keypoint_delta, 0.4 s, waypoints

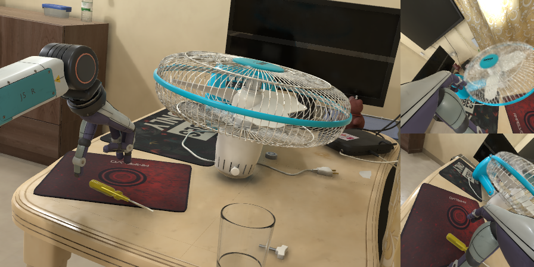R -144 341 871, 0 100 0, 58 0 82, 93, tips 15 -10 122, 24 103 119, 6 105 123, -9 32 79, -18 33 71. L -103 21 1080, 0 100 0, -92 0 -40, 93, tips 15 10 122, 21 -103 119, 4 -105 123, -13 -106 119, -28 -102 98. Camera 402, 3 29 96, 99 -12 0

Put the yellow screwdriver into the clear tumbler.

R500503500502499505497499497t500505501i500498501m500497500r500499499l501500499 L500500500
